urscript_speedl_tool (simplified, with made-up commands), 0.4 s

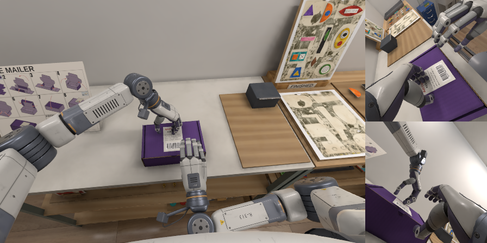R 13 532 280, -3 47 88, -12 -88 46, 80, tips 18 -6 121, 21 89 125, 4 89 125, -13 90 122, -28 92 108. L -63 557 390, -15 98 -12, -98 -17 -12, 40, tips 15 -19 125, 21 -74 125, 4 -75 125, -12 -75 121, -27 -77 109. Base. Head -6 52. Camera 1502, 0 79 62, 100 0 0

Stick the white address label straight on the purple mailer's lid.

right: speedl(in_tool([-0.259, 0.001, -0.002, 0.00, 0.00, 0.00]), a=5)
right: rq_move(68)
right: set_thumb([-0.005, 0.017, 0.006])
right: set_index([0.000, 0.000, 0.000])
right: set_middle([0.000, 0.000, 0.000])
right: set_ring([0.000, 0.000, 0.000])
right: set_little([0.000, 0.000, 0.000])
left: speedl(in_tool([0.109, 0.000, 0.011, 0.00, 0.00, 0.00]), a=5)
left: rq_move(144)
left: set_thumb([0.000, 0.000, 0.000])
left: set_index([0.000, 0.000, 0.000])
left: set_middle([0.000, 0.000, 0.000])
left: set_ring([0.000, 0.000, 0.000])
left: set_little([0.000, 0.000, 0.000])
set_base([0.000, 0.000, 0.000])
set_head([0.00, 0.00])
